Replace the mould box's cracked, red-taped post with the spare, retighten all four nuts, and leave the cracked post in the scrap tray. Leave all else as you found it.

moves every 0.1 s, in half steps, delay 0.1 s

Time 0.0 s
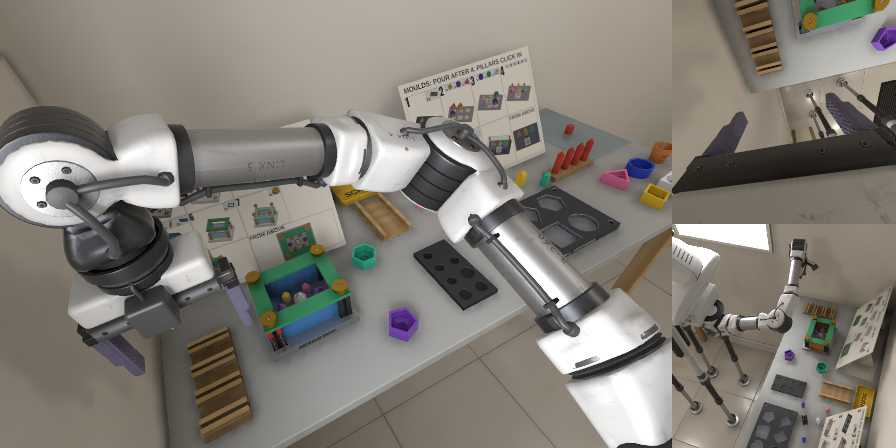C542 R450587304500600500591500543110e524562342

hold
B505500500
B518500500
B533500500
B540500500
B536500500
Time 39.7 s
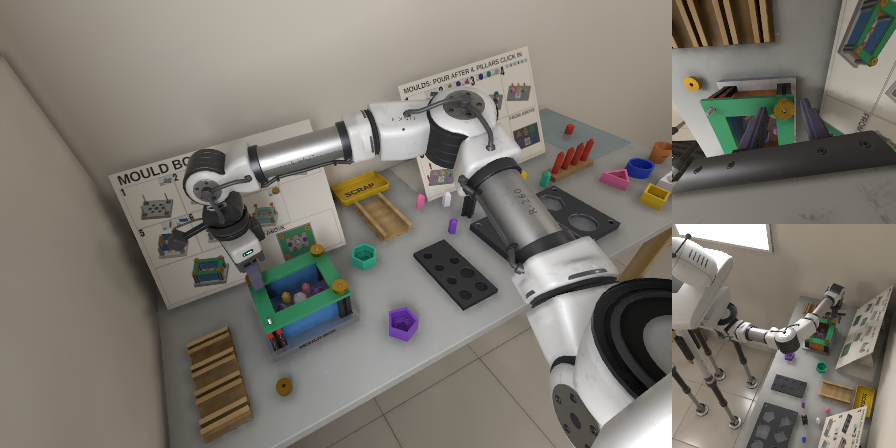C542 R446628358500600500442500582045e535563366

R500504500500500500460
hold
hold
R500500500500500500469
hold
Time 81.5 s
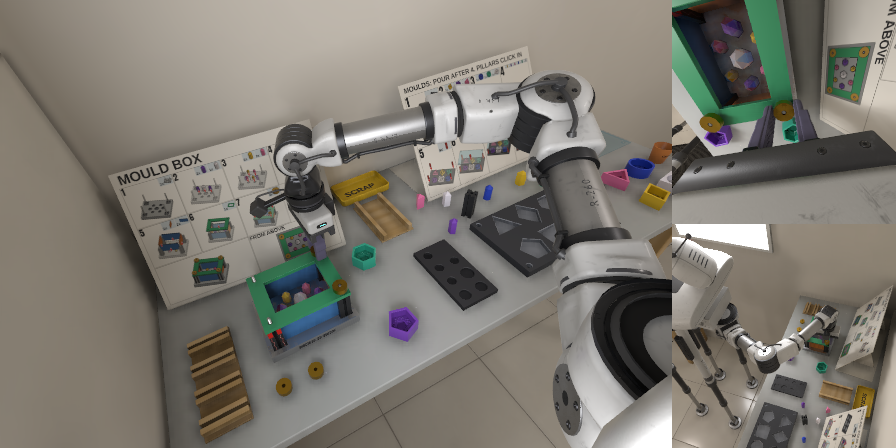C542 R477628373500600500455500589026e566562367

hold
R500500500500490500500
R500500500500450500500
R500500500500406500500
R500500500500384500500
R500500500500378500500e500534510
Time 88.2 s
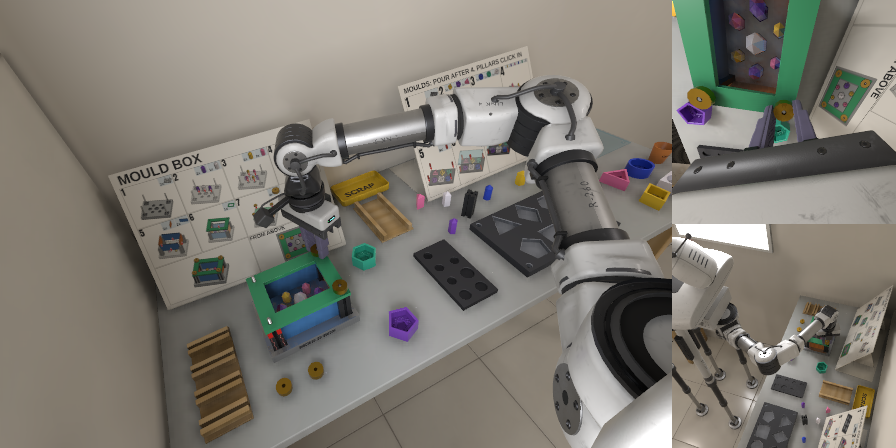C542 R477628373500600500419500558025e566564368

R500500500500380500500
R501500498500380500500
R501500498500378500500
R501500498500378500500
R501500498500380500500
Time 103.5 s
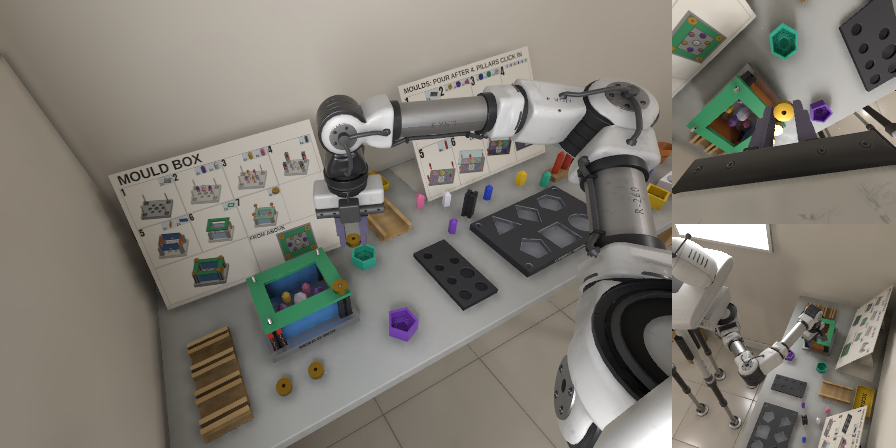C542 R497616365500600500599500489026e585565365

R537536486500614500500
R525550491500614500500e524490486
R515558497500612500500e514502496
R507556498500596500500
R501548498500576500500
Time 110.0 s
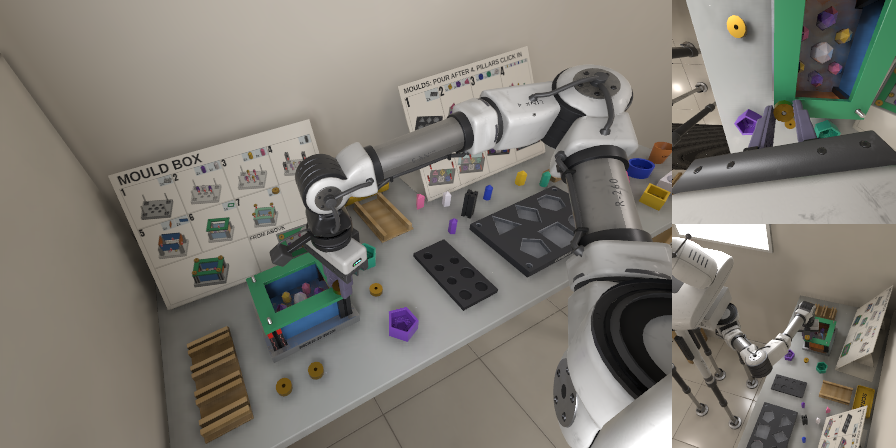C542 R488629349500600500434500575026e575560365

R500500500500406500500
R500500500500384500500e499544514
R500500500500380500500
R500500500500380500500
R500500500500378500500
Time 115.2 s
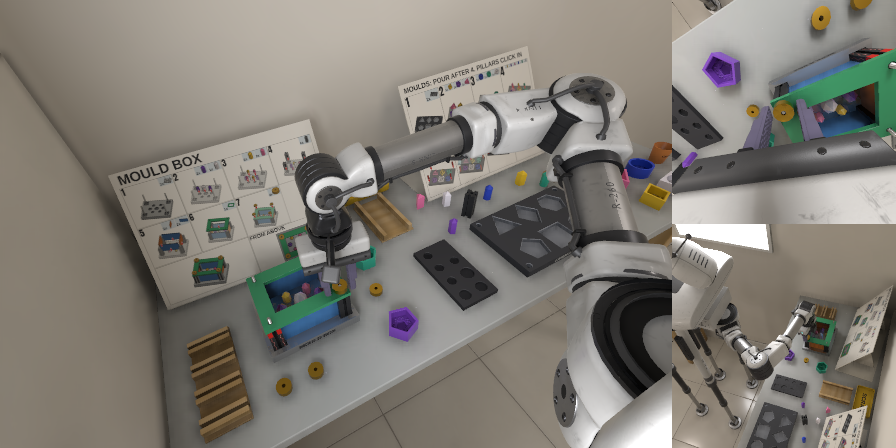C542 R488628349500600500401500487035e575563366

R500500500500620500500e499484494
R500500500500614500465e500498500
R500500500500572500500
R500500500500526500500
R500500500
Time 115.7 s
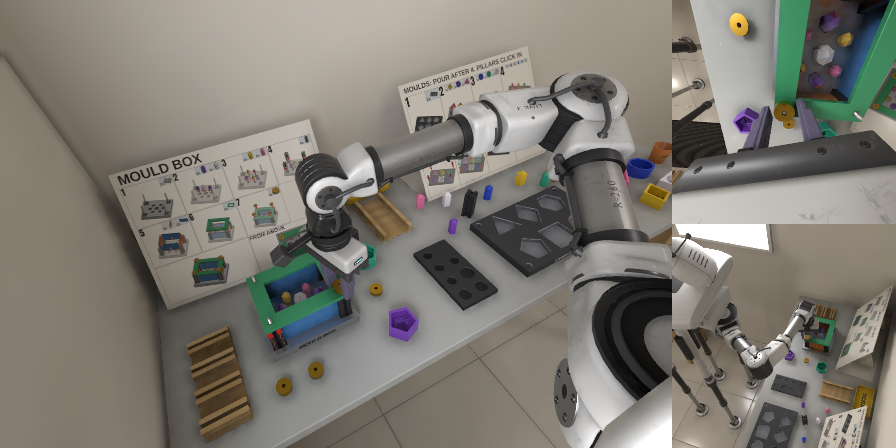C542 R488628349500600500433500575035e575562366

hold
hold
R500500500500492500500
R500500500500450500500e501526508
R500500500500404500500
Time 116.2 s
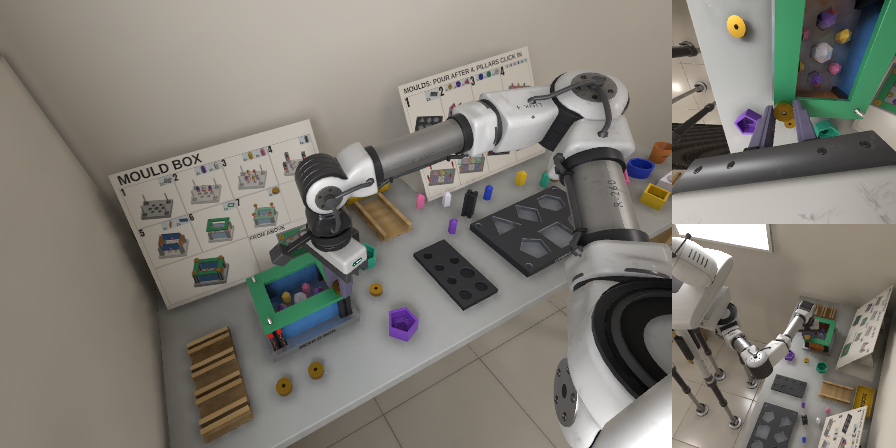C542 R488628349500600500433500574025e575562366

R500500500500384500500
R500500500500380500500
R500500500498380499500
R500500500498380499500
R500500500500378500500e495540509
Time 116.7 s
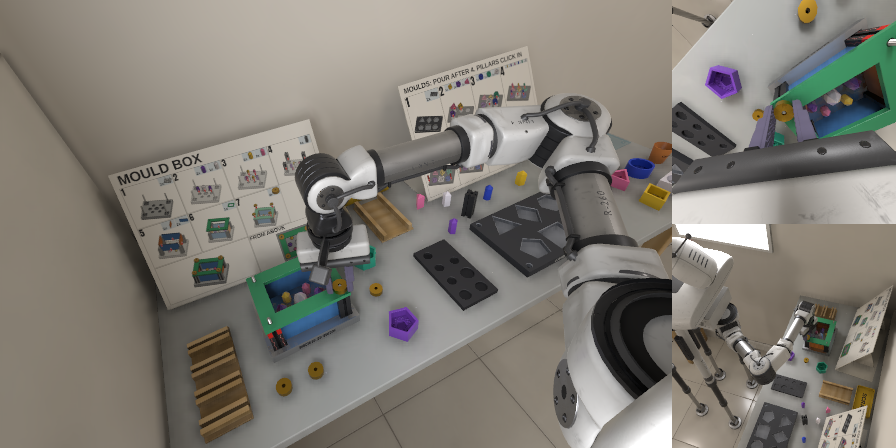C542 R488628349500600500401500483025e575572369

R500500500500378500500
R500500500500380500500
R500500500500380500500
R500500500500378500500
R500500500500378500500e494508501
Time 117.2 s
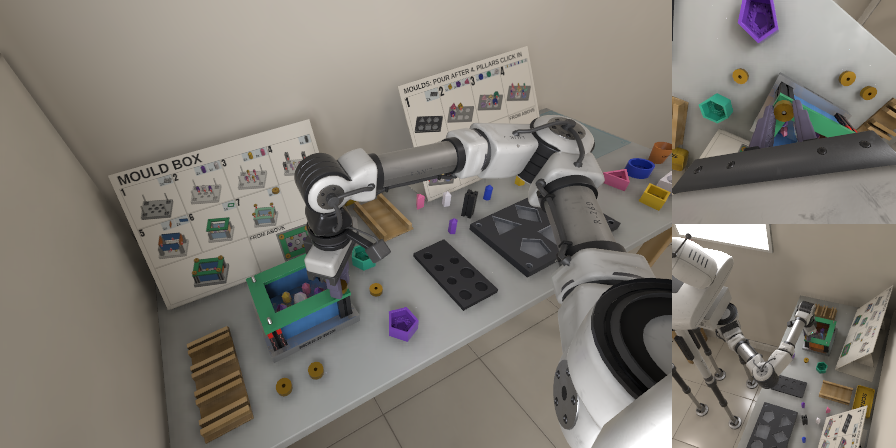C542 R488628349500600500472500404025e574581371

R500500500500380500500e498494499
R500500500500380500500
R500500500500378500500
R500500500500378500500e501490498
R500500500500380500500
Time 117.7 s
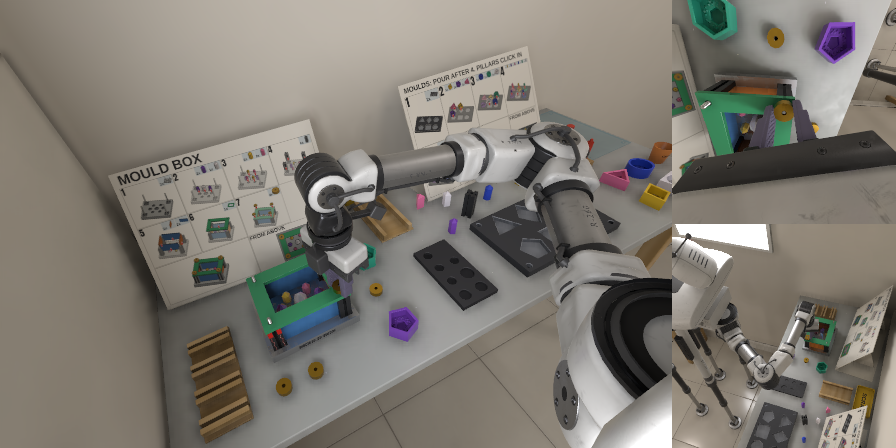C542 R488628349500600500575500434025e573583371

R500500500500380500500
R500500500500378500500e498496499
R500500500500378500500e500484497
R500500500500380500500
R500500500500380500500e494508501
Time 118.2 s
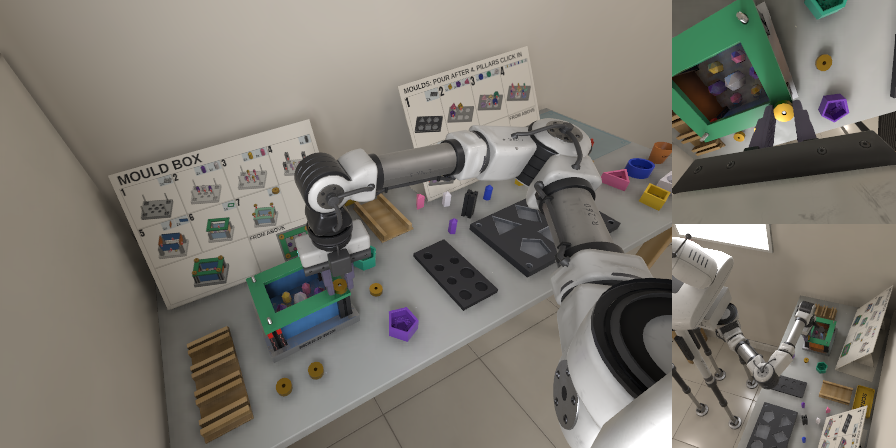C542 R488628349500600500592500539025e574581371

R500500500500380500500e501490498
R500500500500388500515
R500500500500428500510
hold
R500500500500496500500
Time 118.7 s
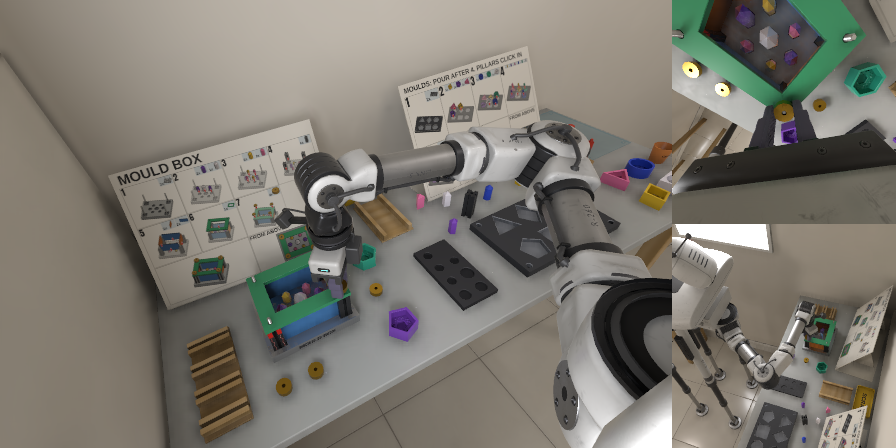C542 R487628349500600500520500598025e574582371

hold
hold
hold
hold
R500500500500500500505
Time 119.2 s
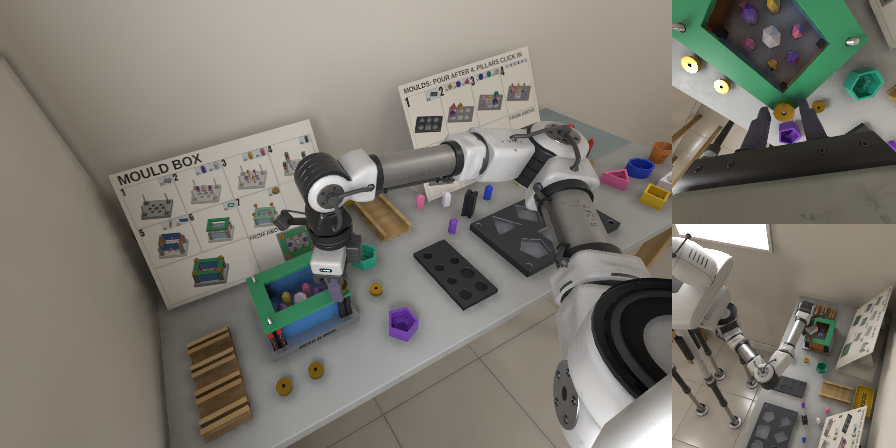C542 R488628349500600500518500598039e574582371

hold
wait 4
R500500500500550500500
R500500500500600500500
R501500498500618500500
R500500500500620500500
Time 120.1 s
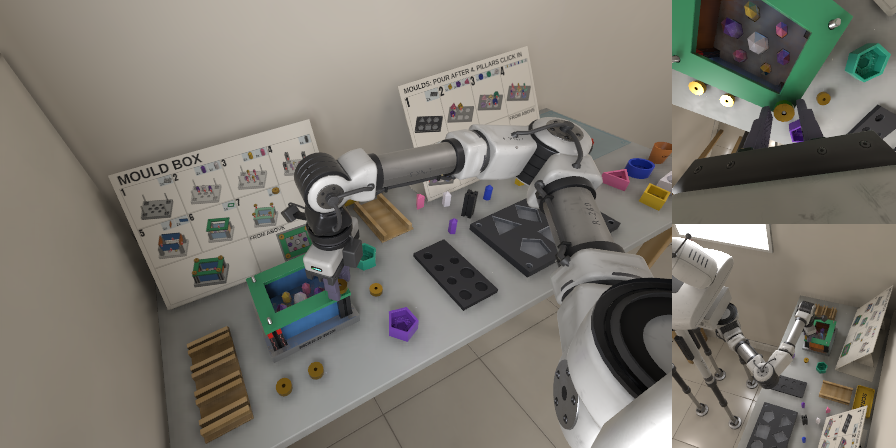C542 R487628349500600500551500586035e574580371

R500500500500622500500
R500500500500622500500
R500500500500620500500
R500498500500620500500
R500498500500620500500
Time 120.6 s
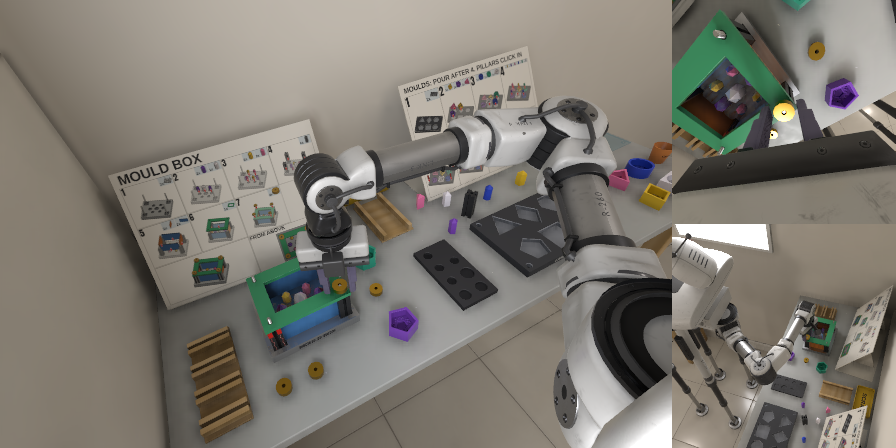C542 R488628349500600500600500491035e575571369

R500500500500620500500
R500500500502622501500e503472490
R500500500502622501500e502492497
R500500500500620500500
R500500500500620500500e502502501
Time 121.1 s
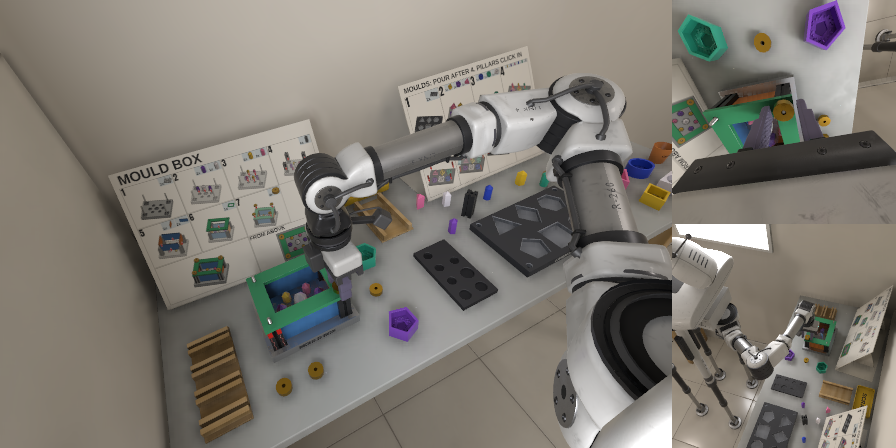C542 R488628349500600500535500406035e575563367

R500500500500620500500
R500500500500620500500e505510504
R500500500502622501500e502504501
R500500500502622501500e502504501
R500500500500620500500e500500500
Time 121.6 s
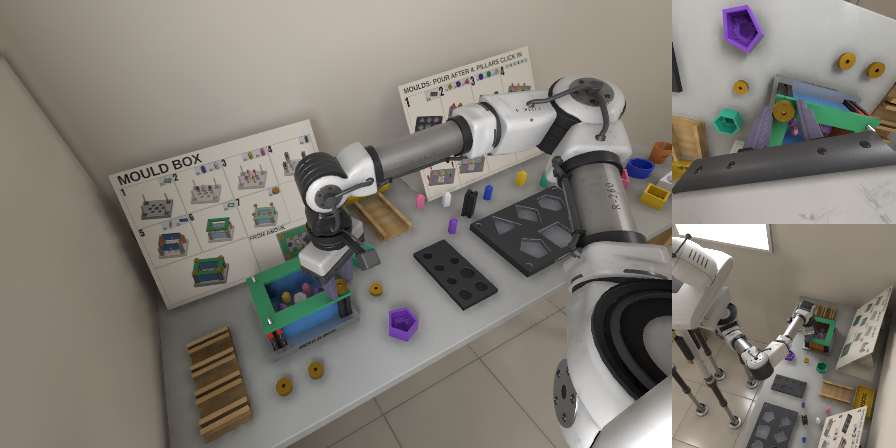C542 R488628349500600500431500428035e575563367

R500500500500620500500e498496499
R500500500500620500500e499502502
R500500500500620500500
R500500500500622500500e500498500
R500500500500614500465e500504500
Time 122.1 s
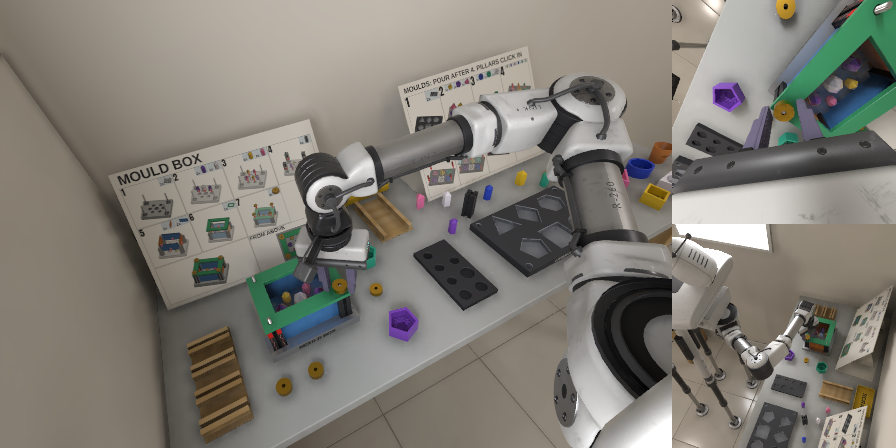C542 R487628349500600500405500531035e575562366

R500500500500570500500
R500500500500526500500
hold
R500500500
hold
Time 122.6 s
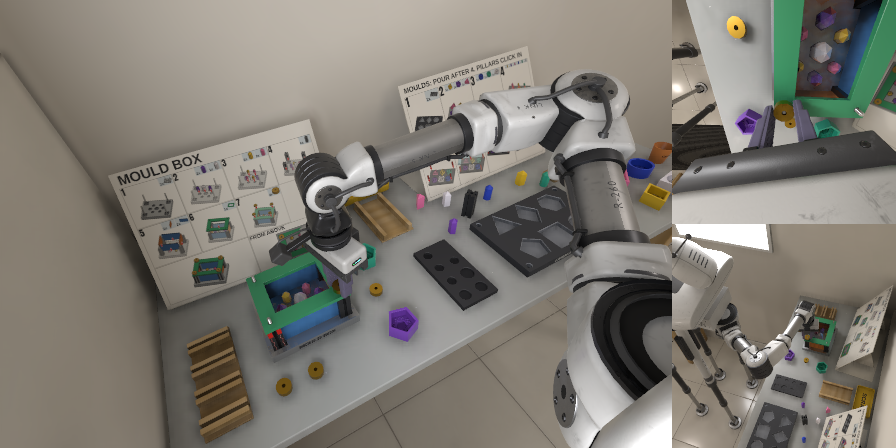C542 R487628349500600500435500576026e575562366

R500500500500490500500
R500500500500450500500
R500500500500406500500
R500500500500384500500e499544514
R500500500500380500500
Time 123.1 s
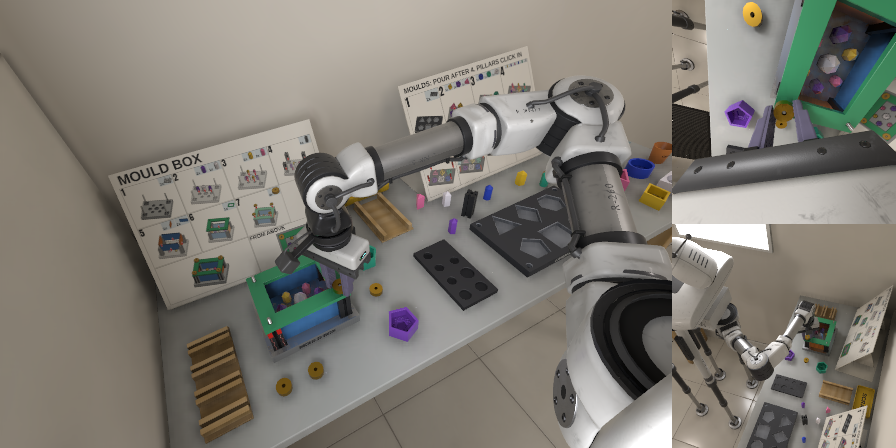C542 R488628349500600500412500548026e575565367

R500500500500378500500
R500500500500378500500
R500500500500380500500
R500500500500380500500e494536508
R500500500500378500500
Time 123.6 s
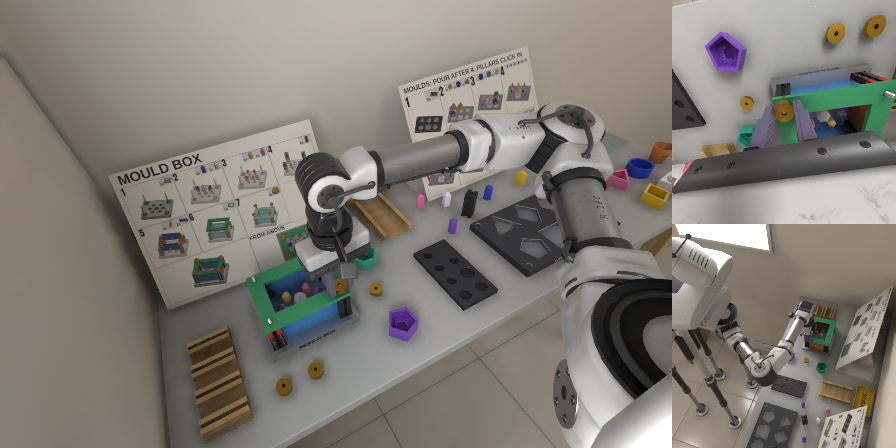C542 R488628349500600500419500442026e575575370

R500500500500378500500
R500500500500380500500
R500500500500380500500e496498499
R500500500500380500500
R500500500500378500500
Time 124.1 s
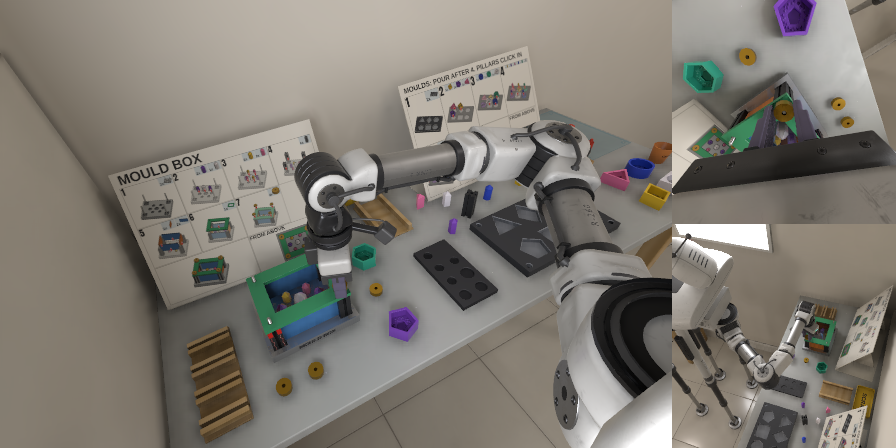C542 R488628349500600500517500401026e574581371

R498500499500378500500e497502500
R498500499500380500500e500482497
R498500499500380500500
R500500500500378500500
R500500500500378500500e501492498
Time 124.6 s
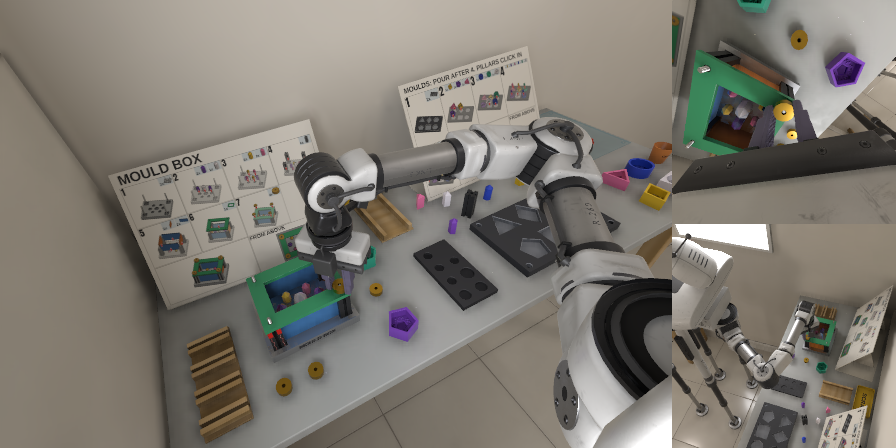C542 R488628349500600500596500473025e574581371

R500500500500380500500
R500500500500380500500
R500500500500378500500e496500499
R500500500500378500500e502482497
R500500500501388498515
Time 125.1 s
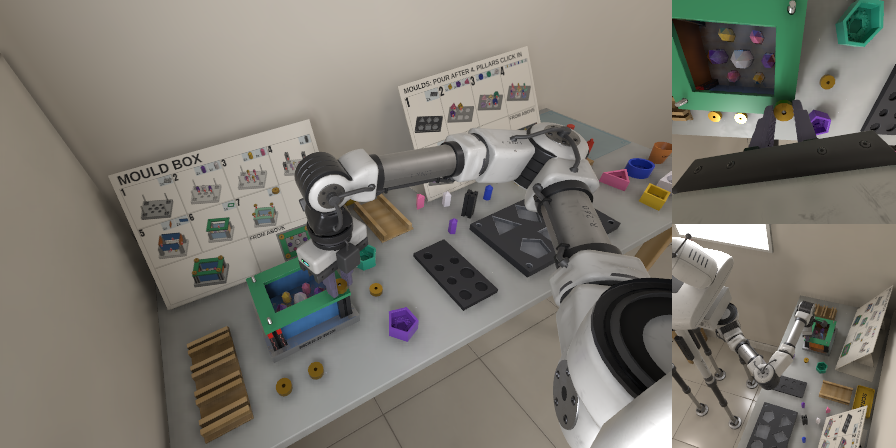C542 R488628349500600500566500575025e574582371

R500500500501430498510
R500500500500474500500
hold
hold
hold
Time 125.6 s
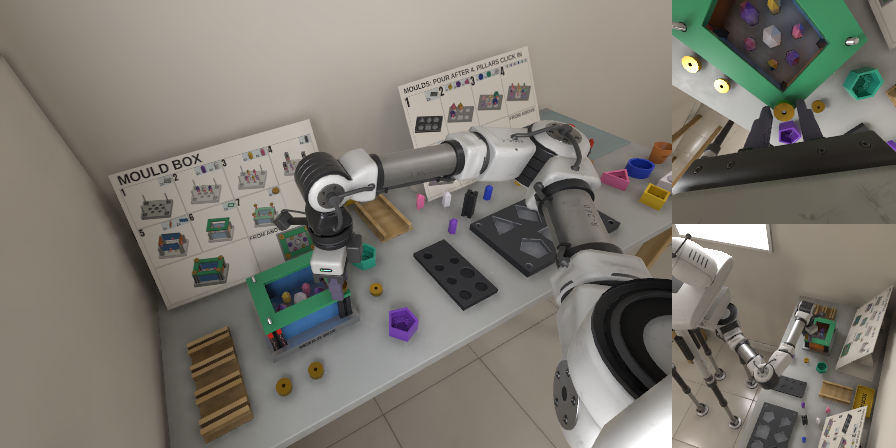C542 R488628349500600500518500598035e574582371

hold
hold
R500500500500550500500
R500500500500600500500
R500500500500618500500
R500500500500620500500
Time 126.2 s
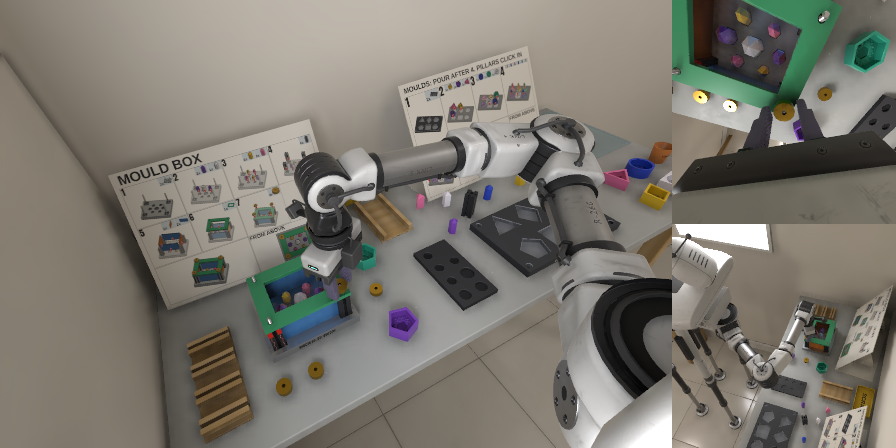C542 R488628349500600500561500580035e574579371

R500498500500622500500
R500498500500622500500
R500500500500620500500
R500500500500620500500
R500500500500620503500
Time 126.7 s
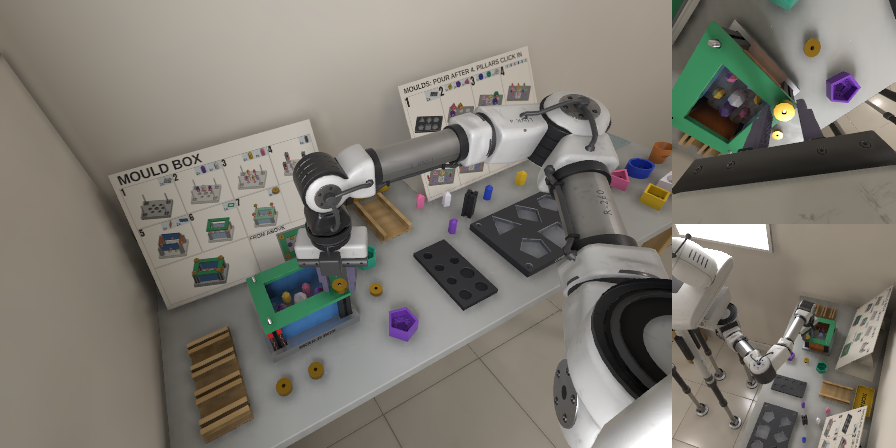C542 R487628349501600500598499480035e575570369

R500500500500620503500
R500500500500620500500e501478493
R500500500500622500500e498496499
R500500500500622500500e501494498
R500500500500620500500e502504501
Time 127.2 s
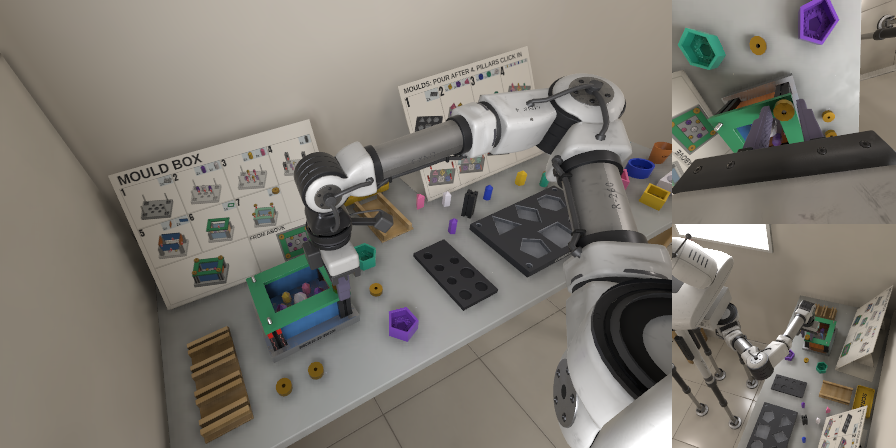C542 R488628349500600500524500403035e575564367

R500500500500620500500e501496498
R500500500500620500500e500508503
R500500500500620500500e500500500
R500500500502620501500e500502500
R500500500500622500500e500500500
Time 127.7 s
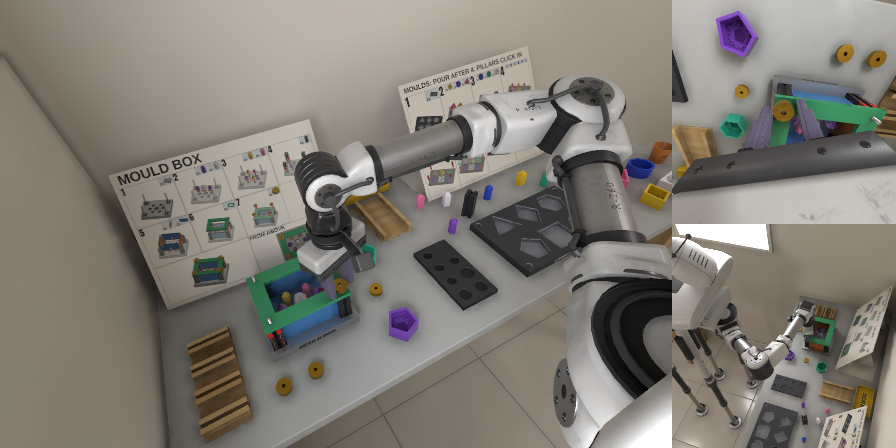C542 R488628349500600500423500436035e575564367

R500500500500622500500e498496499
R500500500500620500500e497502500
R500500500500620500500
R500500500500622500500e500490497
R500500500500614500465e497502500
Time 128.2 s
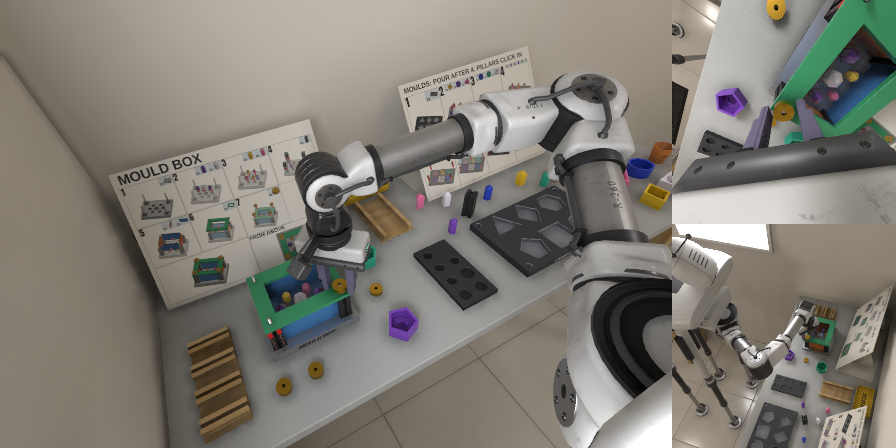C542 R488628349500600500409500542035e576562366

R500500500500570500500
R500500500500526500500
hold
hold
hold
R500500500500490500500
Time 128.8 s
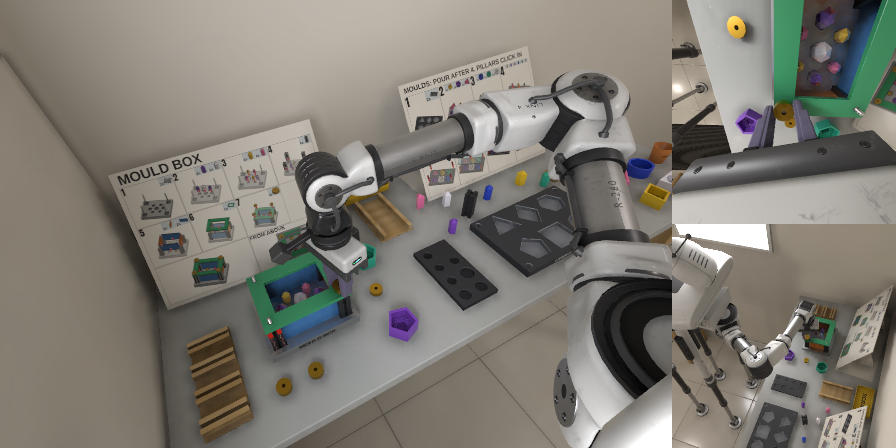C542 R488628349500600500435500576026e576562366

R500500500500450500500e501524508
R500500500500406500500
R500500500500384500500
R500500500500380500500
R500500500500378500500
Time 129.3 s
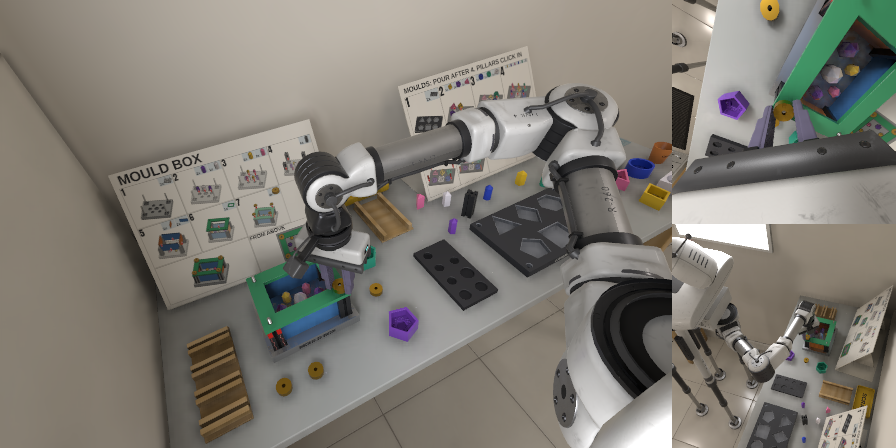C542 R488628349500600500404500528026e575568368

R500500500500378500500e497540510
R500500500500380500500
R500500500500380500500
R500500500500378500500
R500500500500378500500
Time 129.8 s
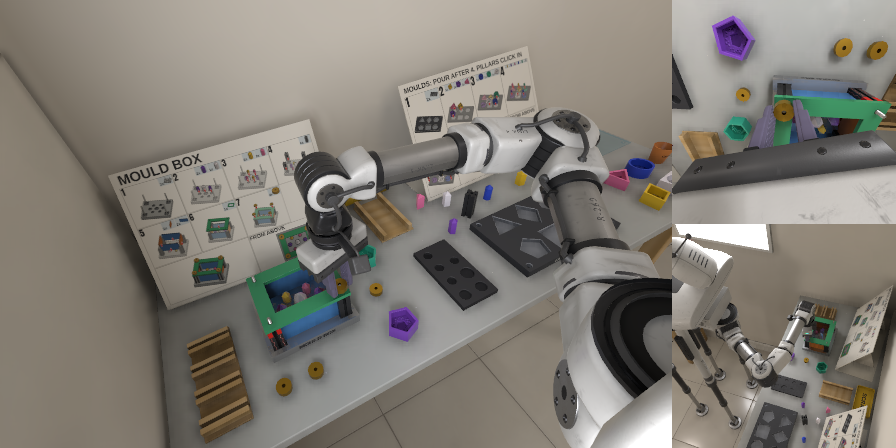C542 R488628349500600500433500425026e574577370

R500500500500380500500
R500500500500380500500e496498499
R500500500500378500500
R500500500500378500500
R500500500500380500500e498494499
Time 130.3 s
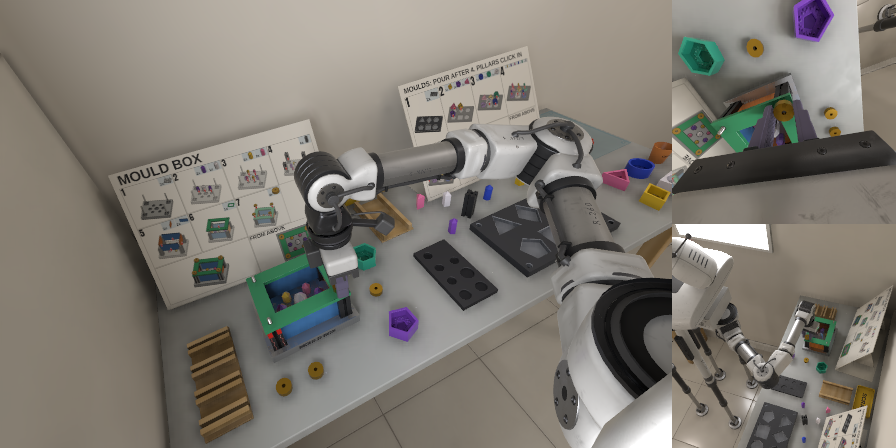C542 R488628349500600500539500408026e574581371

R500500500500380500500e500484497
R500500500500380500500
R500500500500378500500e494510501
R500500500500378500500e501490498
R500500500500380500500
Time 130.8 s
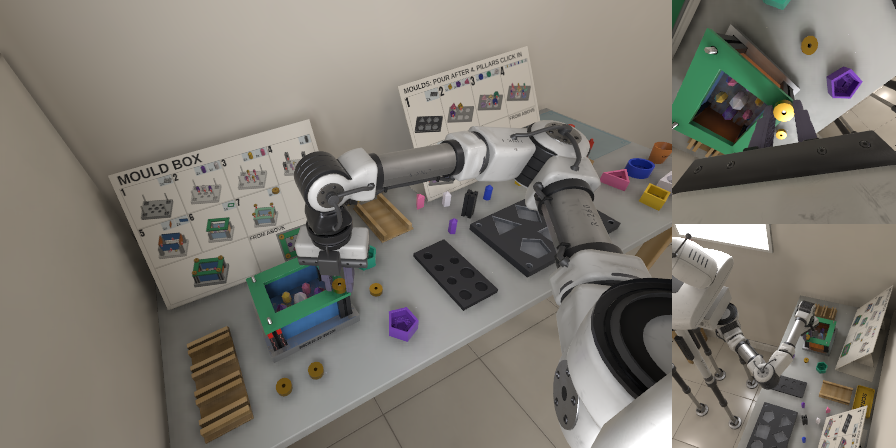C542 R488627349500600500600500495026e574582371

R500500500500380500500
R500498500500378500500e498496499
R500498500500378500500e500486497
R500498500500388500514
R500498500500430500509
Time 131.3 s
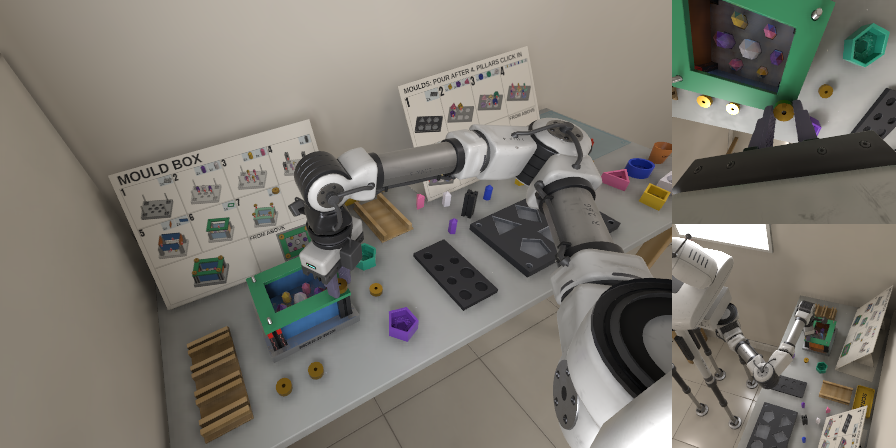C542 R488627349500600500548500588026e574581371

R500500500500474500500
hold
R500500500
hold
hold
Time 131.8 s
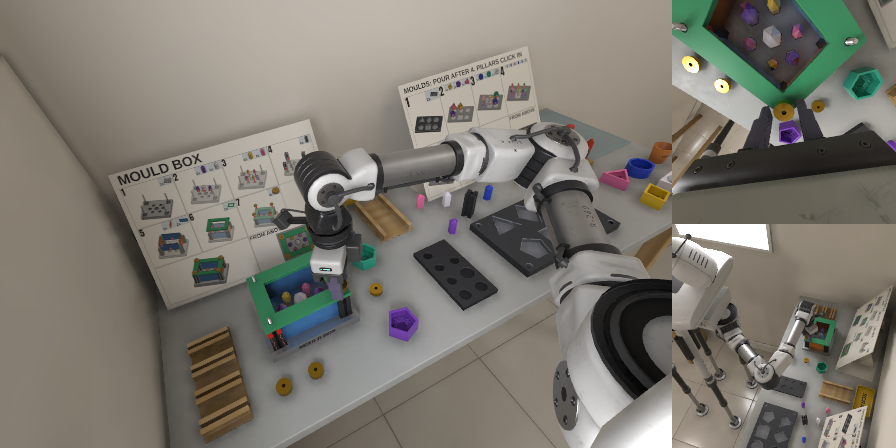C542 R488627349500600500518500598035e573583371

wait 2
R500500500500548500500
R500500500500594500500
R500500500500612500500
R500500500500614500500
R500500500500616500500
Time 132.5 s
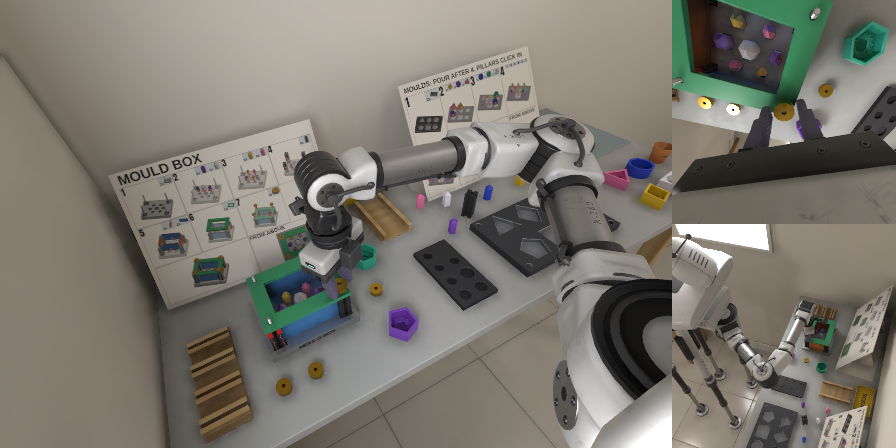C542 R487627349500600500567500574035e574579371

R500500500500616500500
R501500498500616500500
R500500500500616500500
R500500500500614500500
R500500500500614500500
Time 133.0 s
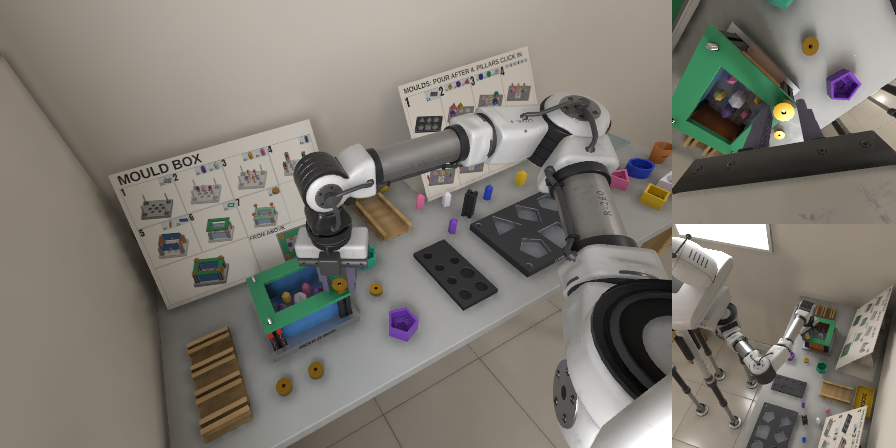C542 R488627349500600500597500476035e575570369

R500500500502616501500
R500500500502616501500e502482494
R500500500500614500500e502500501
R500500500499614502500
R500500500500616500500e502502501
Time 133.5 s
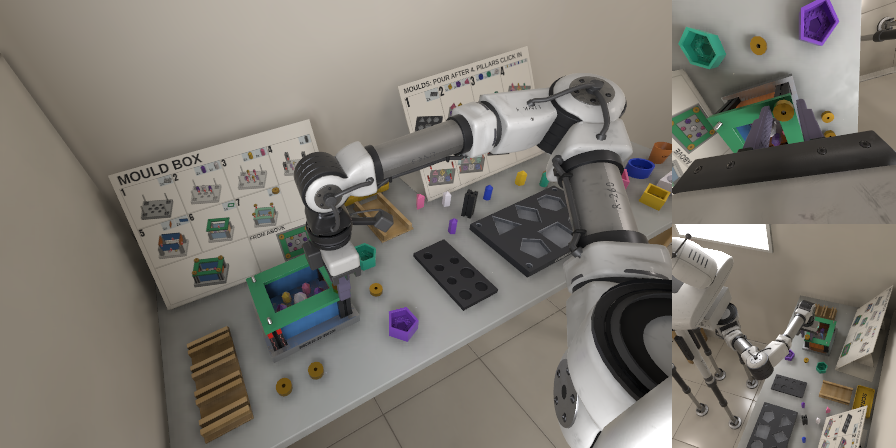C542 R488627349500600500526500403035e575563367

R500500500500616500500
R500502500500614500500e500508503
R500500500500614500500e502506501
R500500500500616500500e500504500
R500500500500616500500e499504502
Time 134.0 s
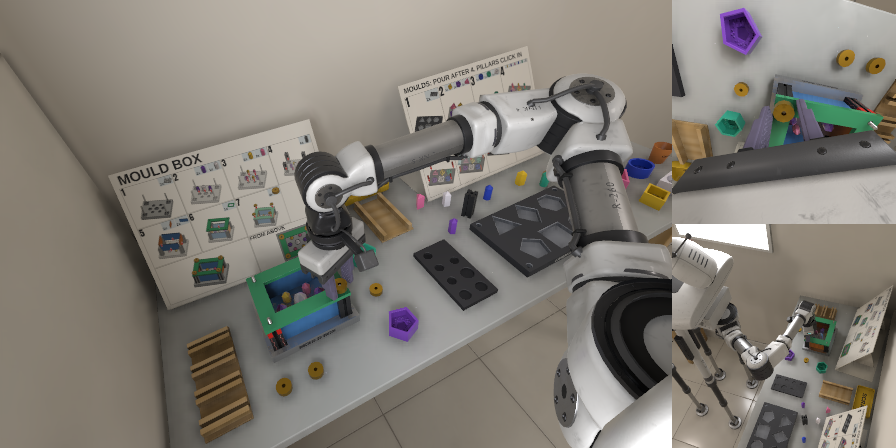C542 R488628349500600499428500431035e575563367

R500500500500616500500
R500500500500608500465e497502500
R500500500501568498500e498518506
hold
hold
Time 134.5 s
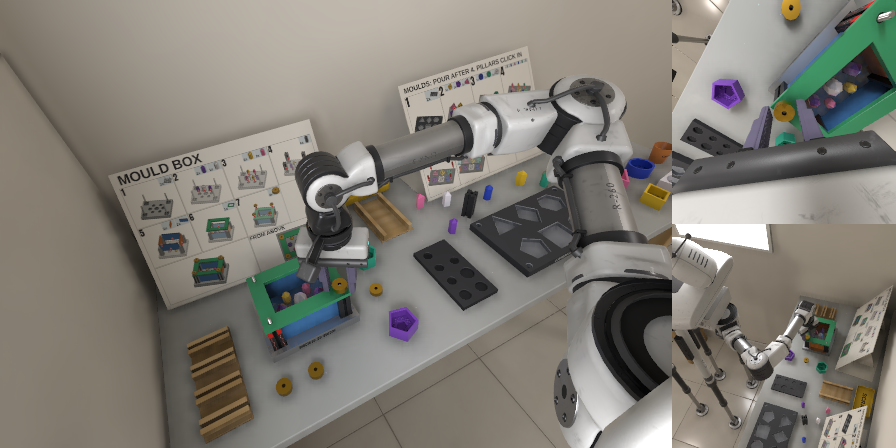C542 R488628349500600500401500517035e575564367

R500500500500500500500
R500500500
R500500500500492500500
R500500500500452500500
R500500500500410500500
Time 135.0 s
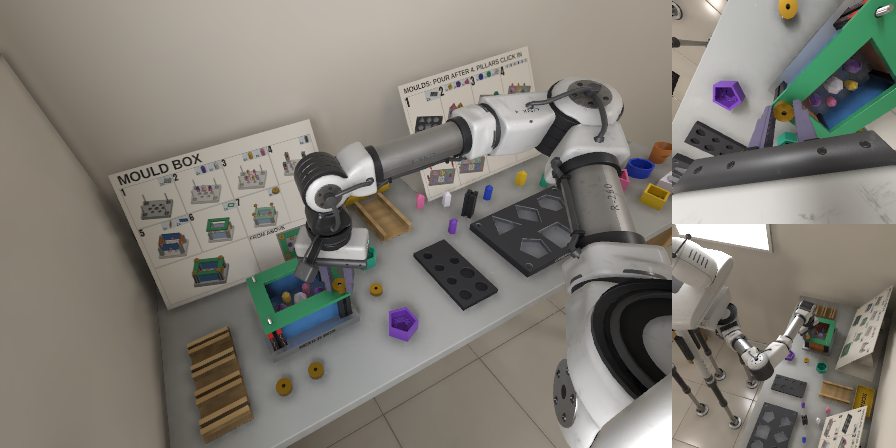C542 R488628349500600500401500516026e575565367

R500500500500388500500
R500500500500384500500
R500500500500386500500e497540510
R500500500500386500500
R500500500500384500500
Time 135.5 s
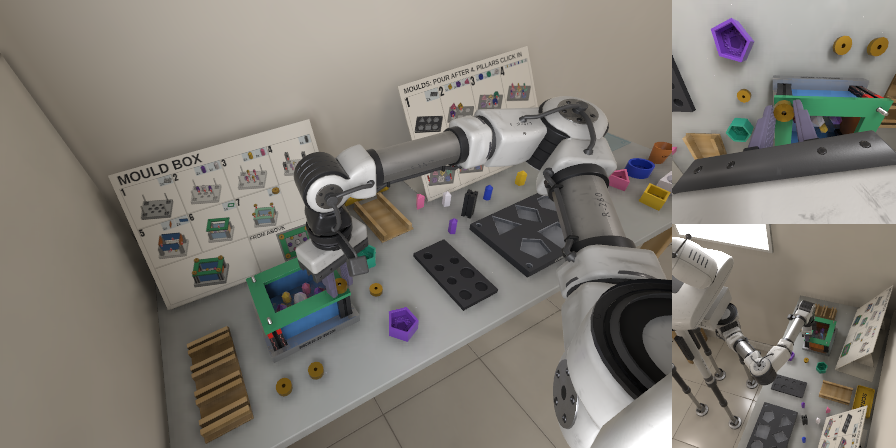C542 R488628349500600500430500428026e575573369

R500500500500384500500
R500500500498386499500
R500500500498386499500
R500500500500384500500e497504500
R500500500500384500500e501492498
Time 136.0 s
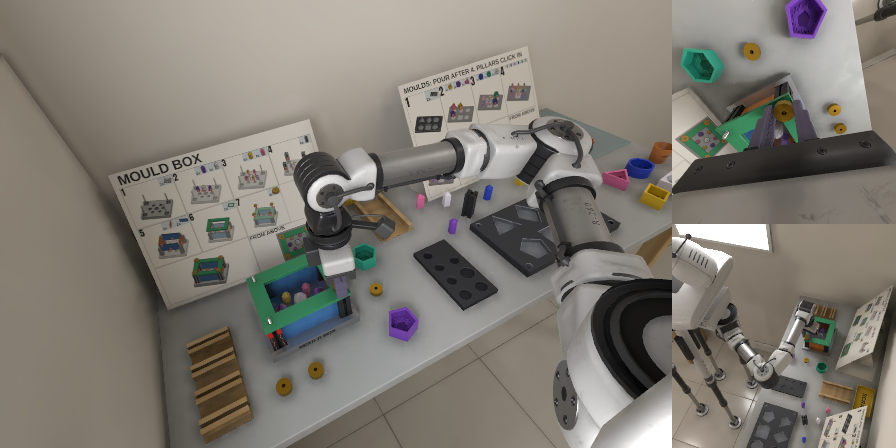C542 R488628349500600500529500404026e574581371

R500500500500384500500
R500500500498384499500
R500500500498384499500e498492499
R500500500500386500500
R500500500500386500500
